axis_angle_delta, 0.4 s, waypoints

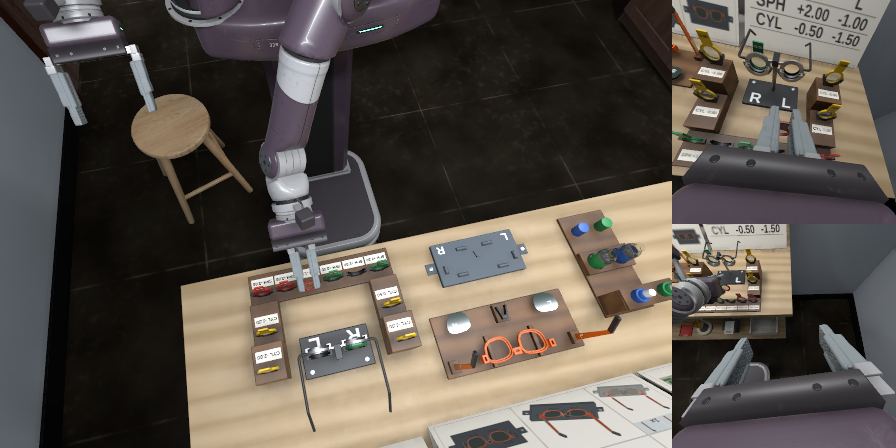R 216 -362 323, 68 0 -73, 11 -99 10, 94. L 502 -127 127, 82 -1 -58, -2 -100 0, 17. Base. Camera 673 -118 782, -38 9 -92, 23 97 0

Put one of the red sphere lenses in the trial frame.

right position: 0.1 0.0 0.0
left position: 10.6 -0.7 6.9; rotation: 0.48 -0.84 0.25 0.6; gripper: 0.8
base: 0.0 0.0 0.0
